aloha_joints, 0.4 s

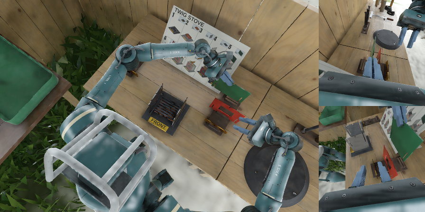R joints 85 45 -72 71 -52 87 -71, 532 -174 224, -12 74 -66, 99 17 1, 34. L joints 95 21 -89 60 -50 52 -49, 633 -18 242, 21 -79 -58, -97 -25 -1, 3. Torso joints 358. Base. Camera 131 -109 1122, 21 23 -95, 75 -66 1
[1.655, 0.362, -1.561, 1.047, -0.867, 0.906, -0.851, 0.03, 1.485, 0.782, -1.259, 1.244, -0.901, 1.516, -1.240, 0.31, 0.358, 0.000, 0.000, 0.000]

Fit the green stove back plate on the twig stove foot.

[1.807, 0.658, -1.602, 1.458, -0.872, 0.874, -0.662, 0.00, 1.467, 0.704, -1.228, 1.020, -0.827, 1.623, -1.381, 0.31, 0.355, 0.000, 0.000, 0.000]
